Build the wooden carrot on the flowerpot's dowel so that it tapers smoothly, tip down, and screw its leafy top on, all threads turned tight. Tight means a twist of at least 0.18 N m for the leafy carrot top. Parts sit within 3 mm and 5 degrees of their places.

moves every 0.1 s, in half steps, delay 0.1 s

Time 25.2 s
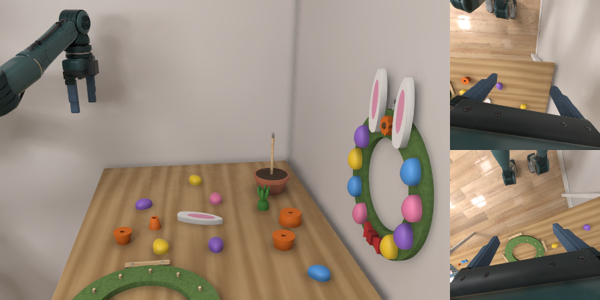C519 R390556424499600500505500600110e360513356 L401566534500600500505500600110e376543471

hold
B503499502
B509495506
B519491511
B529486516
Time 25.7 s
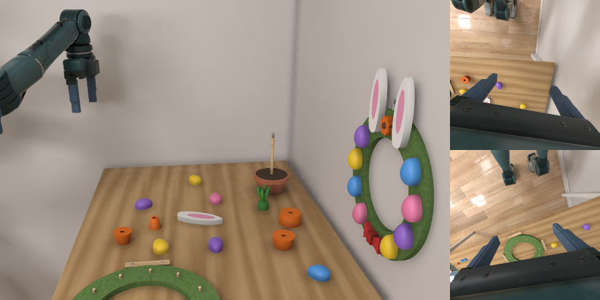C519 R393556424499600500504500600110e366513355 L403566534500600500504500600110e379543470

B538482522
B545479527
B551477531
B557474533
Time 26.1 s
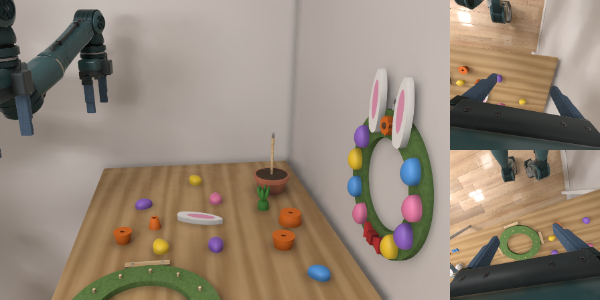C519 R410556423499600500497500600110e383513353 L412566533500600500497500600110e390543468

B560473535
B562472536
B562472537
B561473536
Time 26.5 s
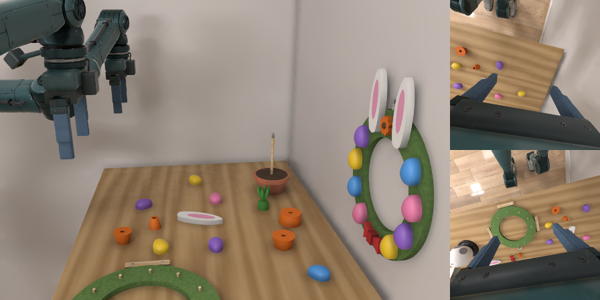C519 R441556423499600500485500599110e426513350 L430566533500600500485500599110e418543466

B558474534
B554476532
B548478528
B541480525
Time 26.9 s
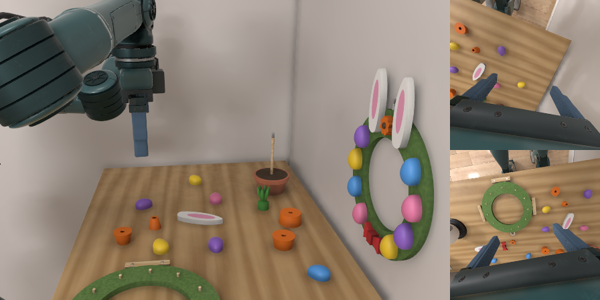C519 R466556426499600499476500597110e457513353 L444566535500600500476500597110e438543467

B533484520
B525488515
B516493509
hold
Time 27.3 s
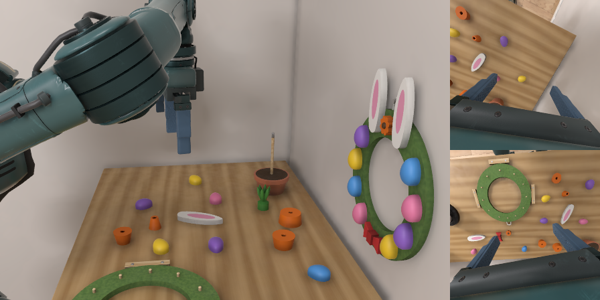C519 R478556429499600499471500596110e473513355 L451566536499600500471500596110e448543468

hold
hold
hold
hold
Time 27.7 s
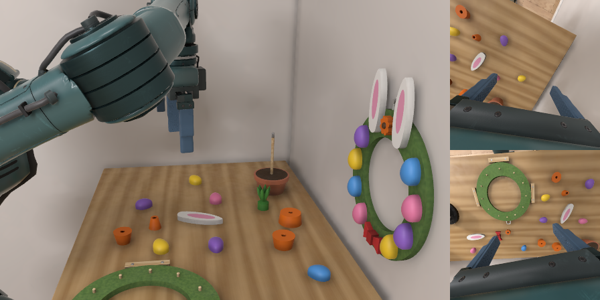C519 R477556429499600499471500596110e473513355 L450566536500600500471500596110e448543468

hold
hold
L505492504507504501500
L511480508518510504500e500510487
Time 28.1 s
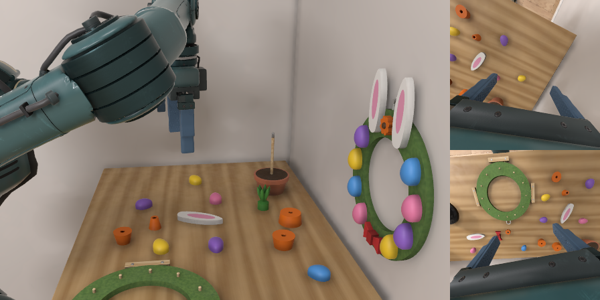C519 R477556429499600499471500596110e473513355 L451566536500600500471500596110e448543468

Re500500500 L521462514533520507500e501536488
L530450518548528508500e499556494
L536440521555532509500e497556495
L540434524558534510500e495546491
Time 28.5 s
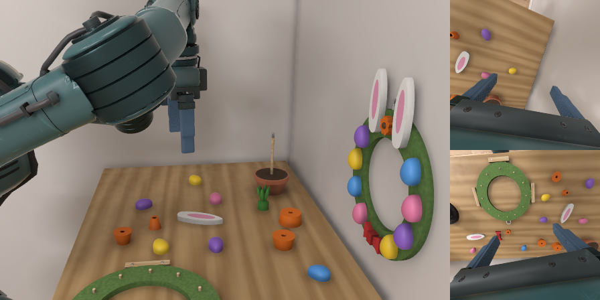C519 R478556429499600499471500596110e473513355 L457555540497594533491466594110e448553466

L540432524558534510500e495538496
L540430524559534509500e494546506
L539428522559534509500e491558525
L541428521558534510500e488560545
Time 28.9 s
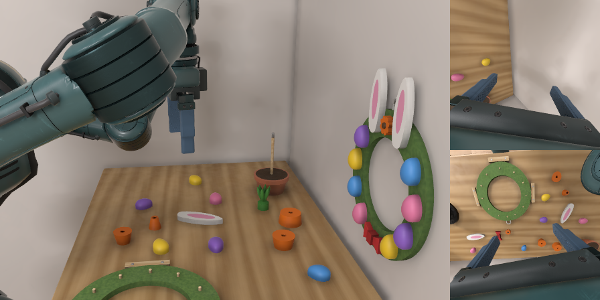C519 R478556429499600499471500596110e473513355 L464542545503575566513434574110e447560466

L543428520558534510500e486556553
L544426517559534509500e483552557
L544426515559534509500e483542548
L546426514558534510500e482536539
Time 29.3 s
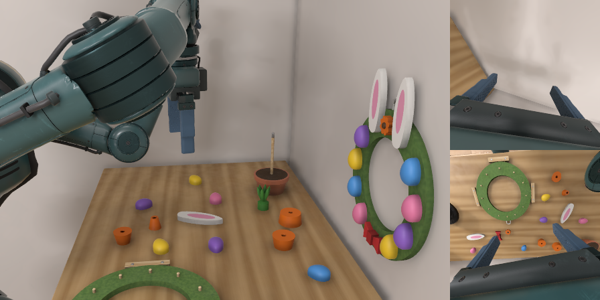C519 R478556429499600499471500596110e473513355 L475524549521536591535411528110e443574478

L545424512558536510500
L543424508558534510500
L541426508560532511500
L537430505562528510500
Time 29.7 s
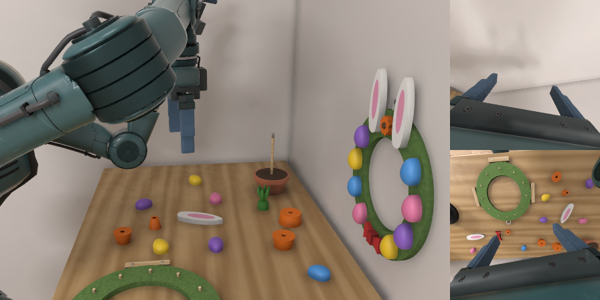C519 R477556429499600500471500596110e473513355 L484510550540503592543411485110e441578485

L529434503565524510500
L520436498567520511500
L512440498571516509500
L509444495571514509500
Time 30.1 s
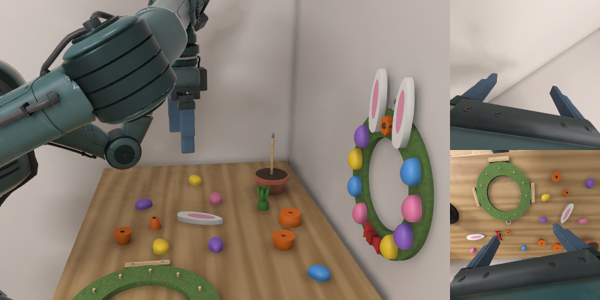C519 R478556429499600500471500596110e473513355 L489496551556466576544434439110e433583500

L507446492574512510500
L507454487568512509500
L522498474542516511500
L541544462516520517500e463510524
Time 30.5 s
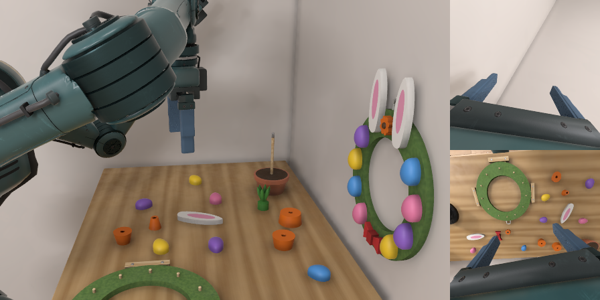C519 R477556429499600499471500596110e473513355 L491486548565439546540476411110e418584521

L553578455507516521500e472522506
L557596458507512526500e472524504
L559602461506510528500
L560604460506510528500
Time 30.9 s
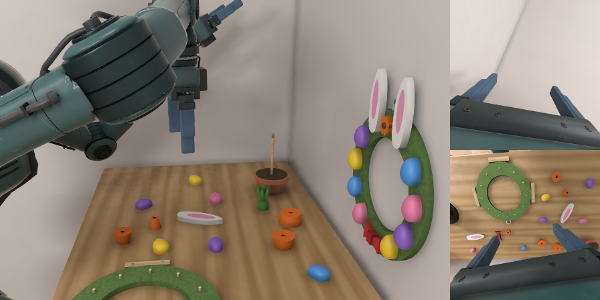C519 R477556429499600499471500596110e473513355 L503503539579449534533488406110e411587525

L559604461506510528500
L559604461507510530500
L557600462506510528500
L552592465505510527500e498500501
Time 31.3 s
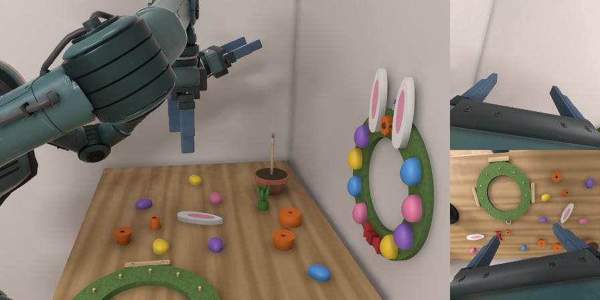C519 R477556429499600499471500596110e473513355 L515525531590466526527500404110e407589526

L539570475504508520500
L524544482502506512500
L511520492501502506500
hold
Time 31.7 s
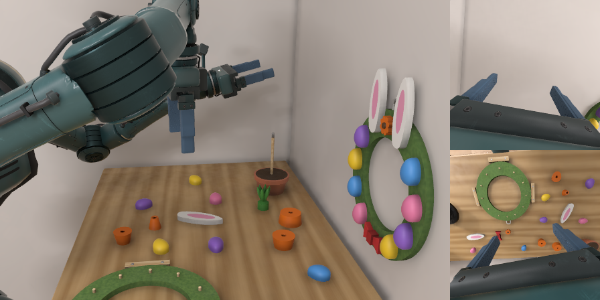C519 R477556429499600499471500596110e473513355 L523539526595477520522505403110e407589526

hold
hold
R494508510501506502495
R488520525501516502500
R479538545500530504500
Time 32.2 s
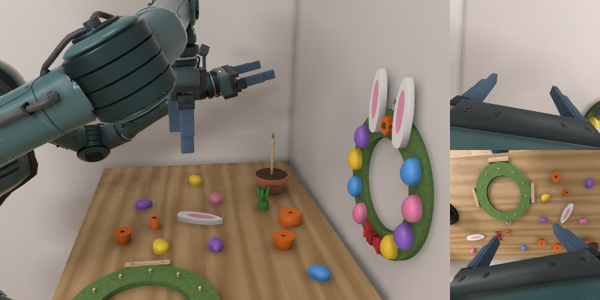C519 R477557430499600500475500597105e473513356 L523539525595477520522505403110e407589526

R471554564501540506495
R465564574502548508500
R462570577505552509495
R462574577504550507500e500518564
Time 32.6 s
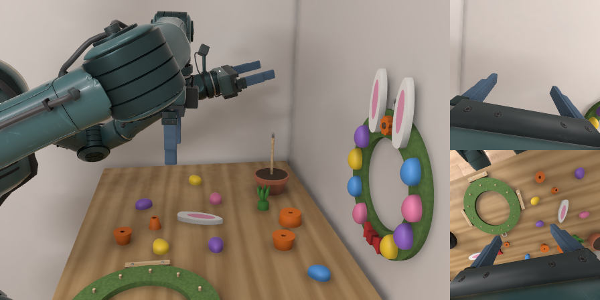C519 R470569444494600501505499600096e475517369 L523539526595477520522505403110e407589526

R465578574504548507495
R467582570504546507500
R469586565504542507495
R471588564504542507500
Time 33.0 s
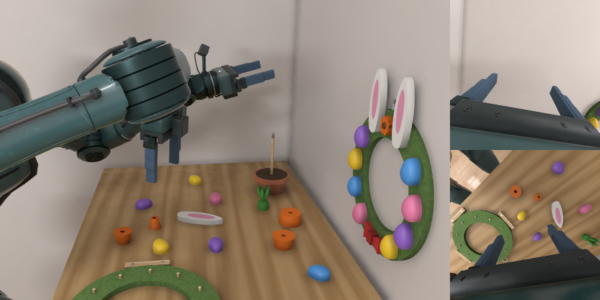C519 R463586459490599506540498592086e475523383 L523539526595477520522505403110e407589526

R470588562504540507495
R472584558503538505500
R476578552503534505495
R482556539502526504500e487526539
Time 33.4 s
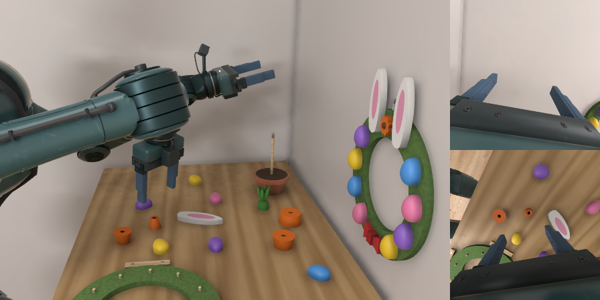C519 R457603471488599510562499578080e473531392 L523539526595477520522505403110e407589526

R489536526501516502495e489514526
R495516512501508502500
R499504503500502500495
hold
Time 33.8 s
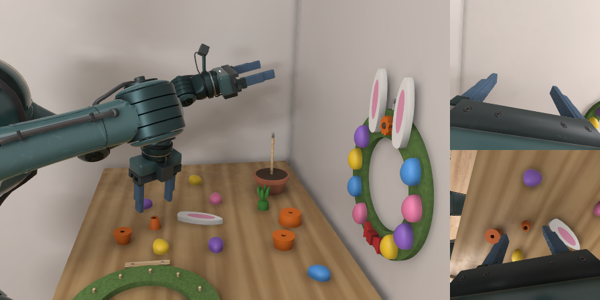C519 R454611477488598512572500569070e471535398 L523539526595477520522505403110e407589526

R502500499502500499495
hold
R500500500500500500495
hold
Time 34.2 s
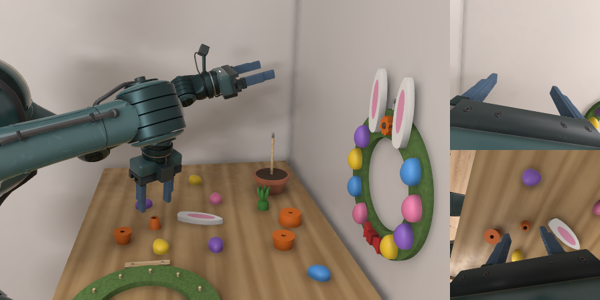C519 R455611477488598513572500569056e471535398 L523539525595477520522505403110e407589526

R498500501500500500496
R500506500
R500514500
R496530502
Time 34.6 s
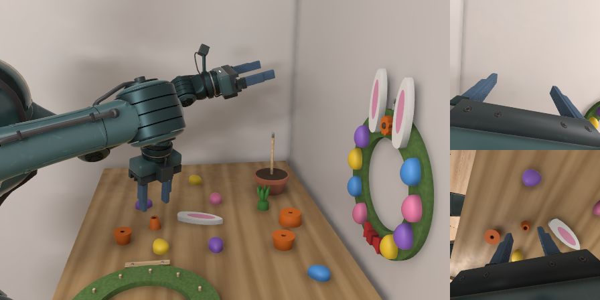C519 R454612477488598513572500569051e471535398 L523539526595477520522505403110e407589526

R495542503
R496544505498498501500
R497542504
R496534502500500500500
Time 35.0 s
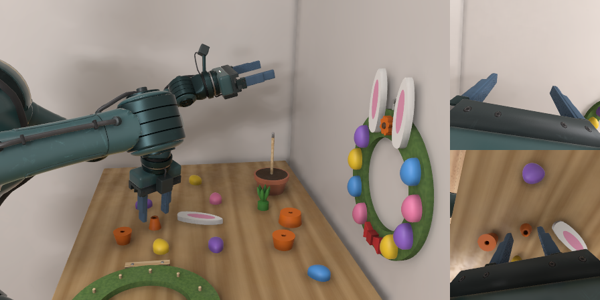C519 R454619477488598512572500569051e471540400 L523539526595477520522505403110e407589526

R498528501
R500518500
R500510500
R500504500
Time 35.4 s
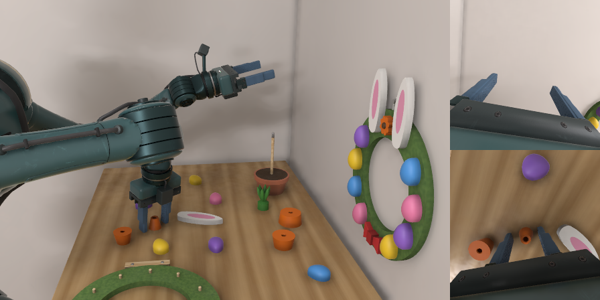C519 R453626478488598512572500569051e470544401 L523539526595477520522505403110e407589526

hold
hold
R500502500500500500497
hold
R501502502500500500497
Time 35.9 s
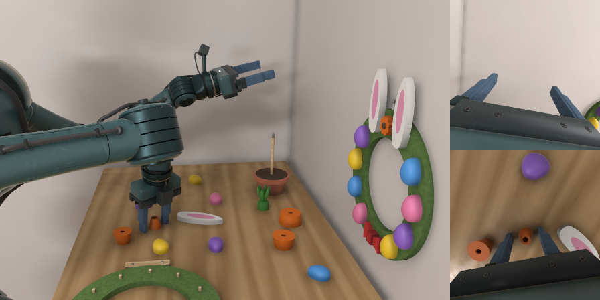C519 R453626478488598512572501569049e470544401 L523539526595477520522505403110e407589526

hold
R501502502502500499497
hold
R501502502500500500497
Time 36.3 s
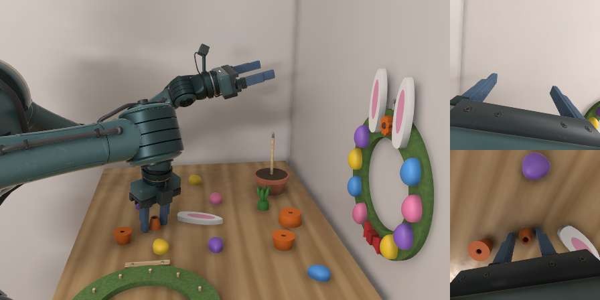C519 R453626478488598512572500569043e470544401 L523539525595477520522505403110e407589526

hold
R501502502502500499497
hold
R501502502500500500497
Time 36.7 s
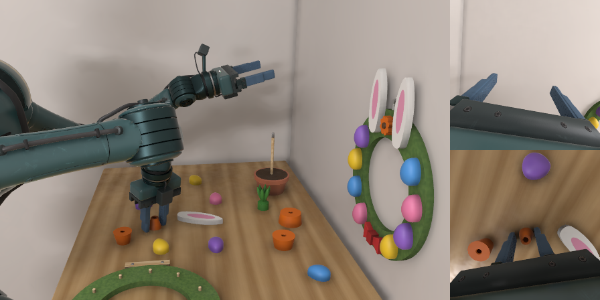C519 R453626478488598512572500569037e470544401 L523539525595477520522505403110e407589526

hold
R501502502500500500497
hold
R500502500502500499497
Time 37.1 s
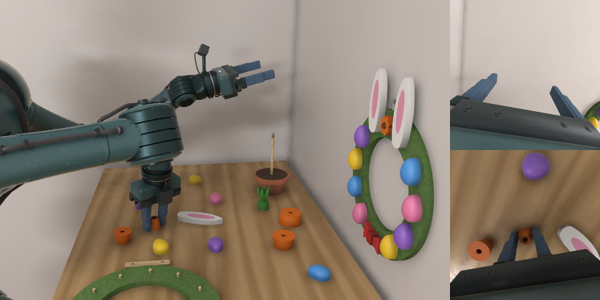C519 R453626478488599512572501569032e470544402 L523539525595477520522505403110e407589526

hold
R501502502500500500497
hold
R500498500 L500502496497502504497
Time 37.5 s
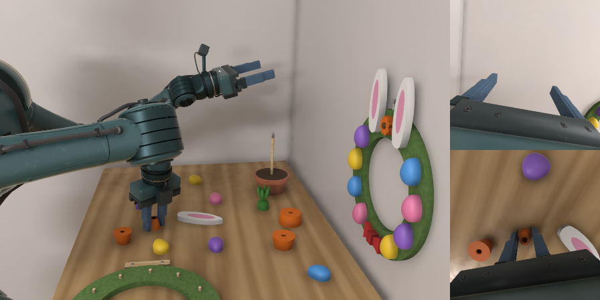C519 R453626478488599512572500569028e470544402 L523539526595477520522505403110e407589526

R500488500 L500506484491508509500
R500472500 L498510467480516518500
R502452499 L495516448466524530497
R509440491502494495500 L493520433458530541500e505450529
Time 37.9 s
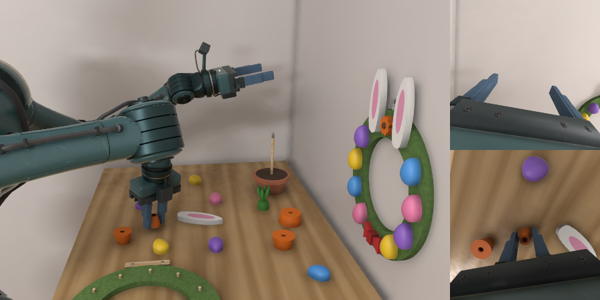C519 R453622478488598512572500569028e471540401 L523540521598489514514496401104e406583531

R523434479506486485500 L491524425456534544497
R536434465508478477500 L490524419453536544500
R546434455509470470500 L489522420451534544497
R554434448511464465500e509430432 L487522416452536546500
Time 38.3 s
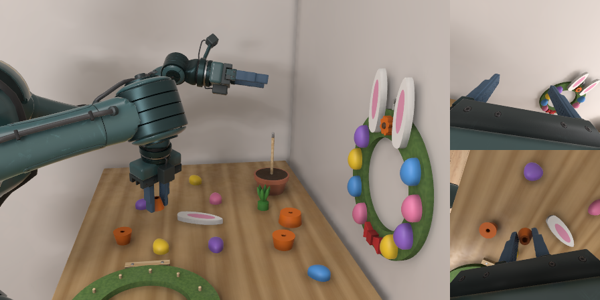C519 R458610473496599515565491576028e473532394 L521545507598517492498469405101e408576534

R556436447511464465500e505432425 L485520417452536546497
R556434445511464465500 L482516416451536544500
R555434445512464464500 L480514417451536544497
R555436445512464464500 L480514417452536546500
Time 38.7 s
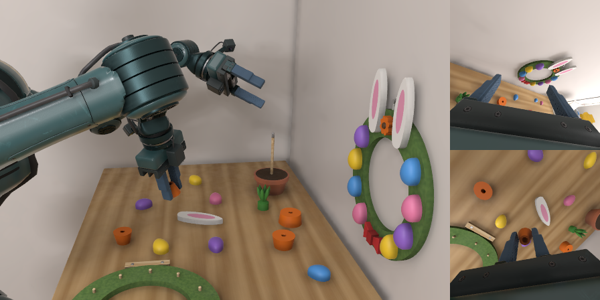C519 R469595462516595525538471588028e474518378 L518549489582539458492436424095e415571531

R554436448511464465500 L481512419451536544497
R556434447510464463500 L481510419451536544500
R554434448510466463500 L481508422453534544497
R553432446512464464500 L479506423452536546500
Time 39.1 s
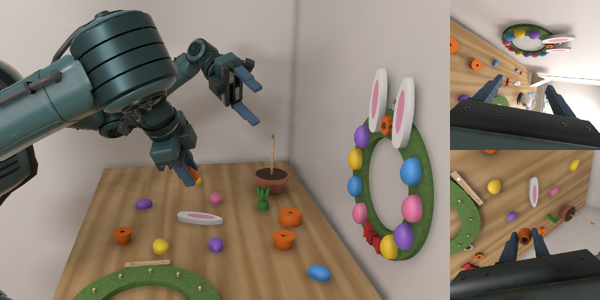C519 R482580449534584542498456590028e472511352 L513552470548540422503410456086e426572520

R551432447512464464500e473502392 L480506425452536546497
R551432447511464465500e467508397 L481504426453534544500
R551432447510464463500e464518399 L479504427453534544497
R548436449511466465500 L481502431453534544500
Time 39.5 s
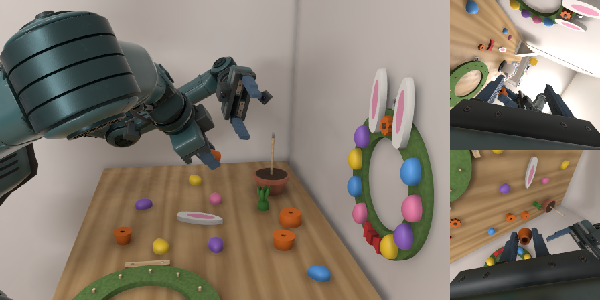C519 R492567439540571557467453582028e467512334 L509553456518522404525405483083e432574511

R542440452510468467500 L484500433455532543497
R534452461506476474500 L488500448463526533500
R523466476506484481500 L490500465474518523497
R512480489503490489500 L494500481485510515500
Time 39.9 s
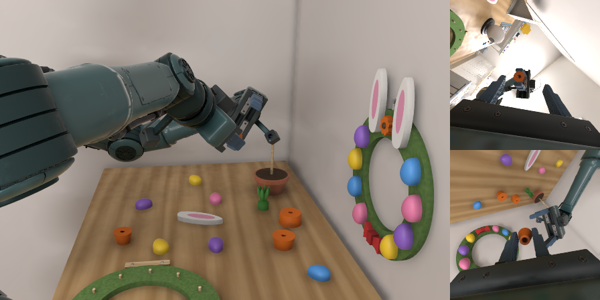C519 R502553429541556572438459567028e459519316 L505553441491489401553415505074e438579495

R504494495 L499500494494504506497
hold
L500500500502500499497
hold
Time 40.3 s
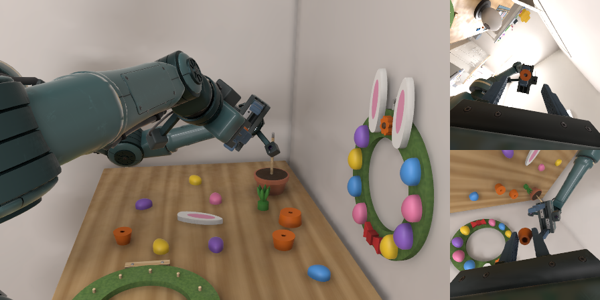C519 R503552428540554574435460565028e459519315 L505553439489484402557418507068e438579494

L500500500500500500497
hold
R498502501 L500502500500500500497
hold
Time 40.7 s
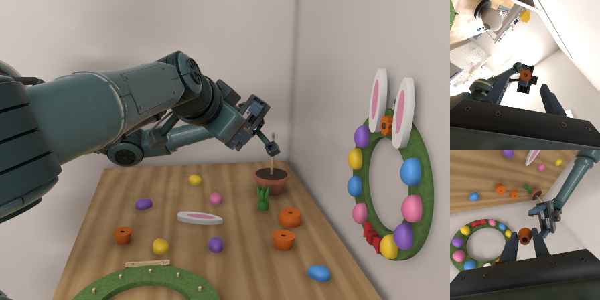C519 R503552428540554574435460565028e459519315 L505553439489484402557418507062e438579494

L500500500500500500497
hold
L500500500500500500497
hold
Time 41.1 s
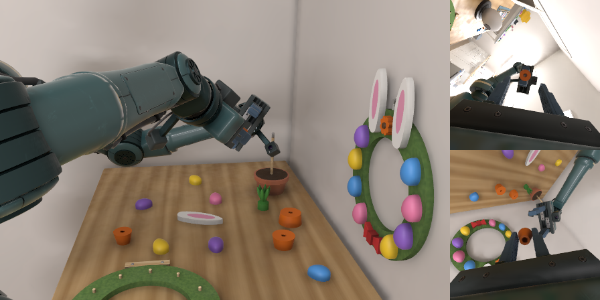C519 R502552428540554574435460565028e459519315 L505553439489484402556418507059e438579494

L499500498500500500495
L499498494
L498496483
L497494470
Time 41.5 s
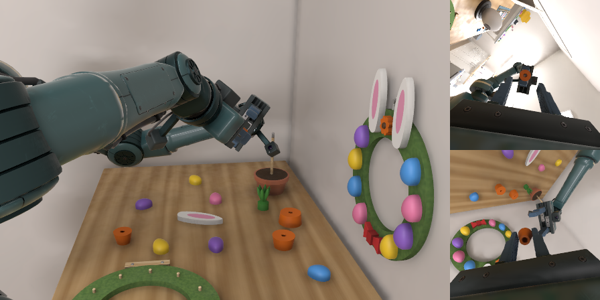C519 R502552428540554574435460565028e459519315 L505553439489484402556418507051e438579494

L497492461
L496492459
L495492462
L496494468
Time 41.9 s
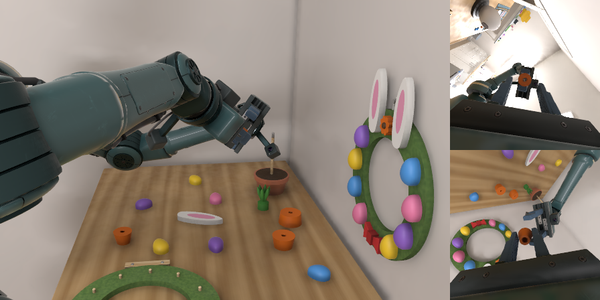C519 R502552428540554574435460565028e459519315 L504551431489484402556418507051e438581491

L497494474
L498498483
L500500491
hold
